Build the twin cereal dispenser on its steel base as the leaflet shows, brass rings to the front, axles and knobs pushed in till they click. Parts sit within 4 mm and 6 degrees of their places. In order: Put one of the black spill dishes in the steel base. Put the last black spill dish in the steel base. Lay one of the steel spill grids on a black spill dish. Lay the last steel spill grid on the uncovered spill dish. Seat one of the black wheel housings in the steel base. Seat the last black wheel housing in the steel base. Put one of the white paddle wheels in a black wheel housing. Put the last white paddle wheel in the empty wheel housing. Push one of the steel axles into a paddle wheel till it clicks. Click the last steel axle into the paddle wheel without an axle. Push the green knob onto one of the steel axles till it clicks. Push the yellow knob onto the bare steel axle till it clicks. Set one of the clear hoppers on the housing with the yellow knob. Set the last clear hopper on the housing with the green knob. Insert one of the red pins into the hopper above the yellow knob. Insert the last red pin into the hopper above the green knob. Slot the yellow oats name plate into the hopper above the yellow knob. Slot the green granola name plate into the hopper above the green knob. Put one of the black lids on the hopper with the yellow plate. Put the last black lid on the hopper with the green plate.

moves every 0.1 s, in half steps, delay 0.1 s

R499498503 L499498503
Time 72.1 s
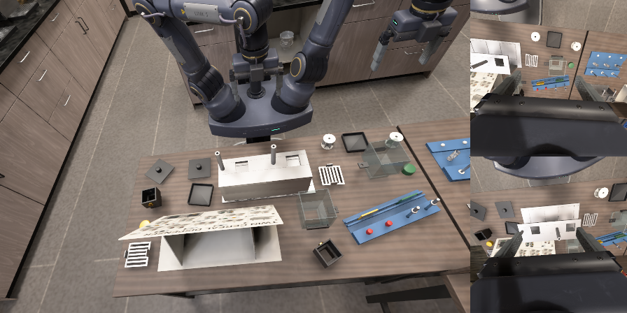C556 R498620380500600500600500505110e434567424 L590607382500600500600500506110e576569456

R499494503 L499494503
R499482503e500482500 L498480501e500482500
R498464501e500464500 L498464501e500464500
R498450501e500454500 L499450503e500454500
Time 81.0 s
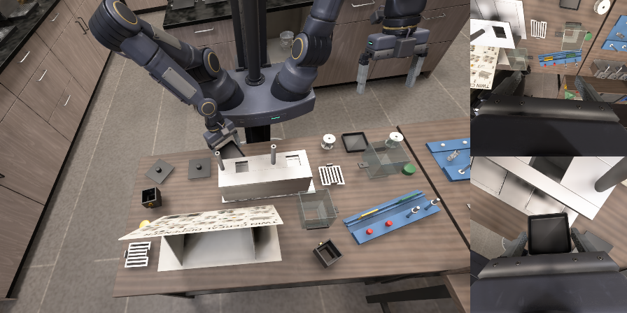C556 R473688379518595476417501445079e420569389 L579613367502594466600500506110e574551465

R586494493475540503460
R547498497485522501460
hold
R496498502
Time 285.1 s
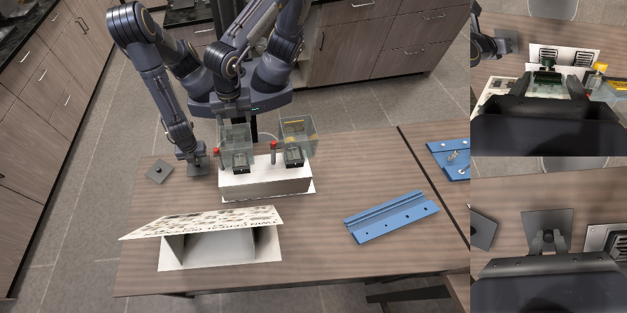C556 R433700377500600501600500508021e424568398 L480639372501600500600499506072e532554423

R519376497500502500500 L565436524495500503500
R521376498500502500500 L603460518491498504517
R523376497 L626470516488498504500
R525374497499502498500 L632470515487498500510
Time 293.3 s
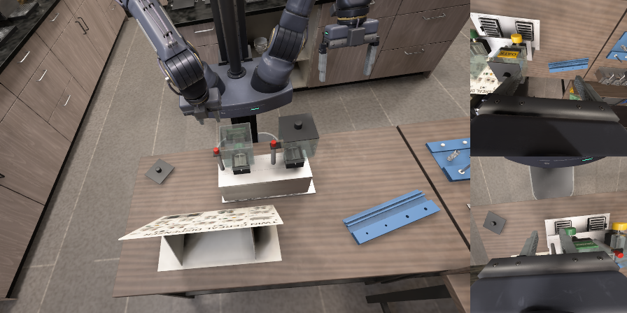C556 R456640378503598521600496504043e419551427 L558613382502594466600500506108e560553480

R389566497481508503505
R393568495481508503500
R391572496483510502500
R394574497487510502500
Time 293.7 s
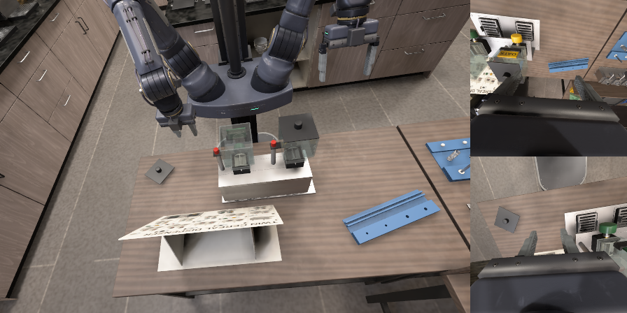C556 R434654377502600509600498498048e411550432 L558613382502594466600500506108e560553480

R394572499490510503500
R397574499493510504500
R397576499495512503500
R397576499496512502500
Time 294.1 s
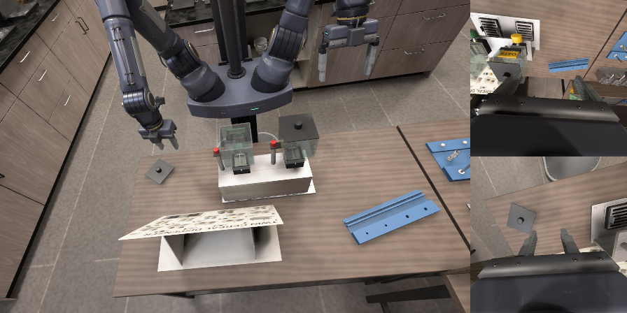C556 R412670376502600502600499491048e407553427 L558613382502594466600500506108e560553480

R402574499498510501500
R419562502499508503500
R438546501499508503500
R462528501
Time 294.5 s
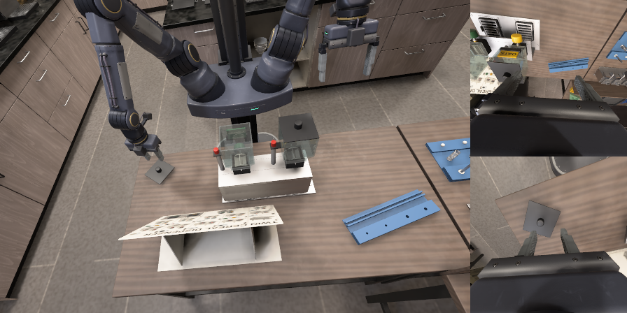C556 R391687376501600501599499483048e400561415 L558613382503594466600500506108e560553480

R476516501
R490506503
hold
hold
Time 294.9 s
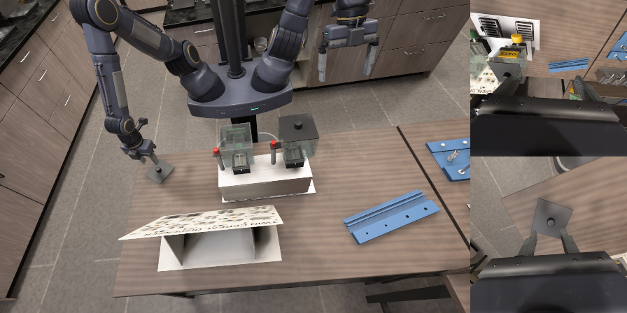C556 R386690376500600500598500482048e398563413 L558613382503594466600499506108e560553480

R501500502500502500500
hold
R503510501
R507528501
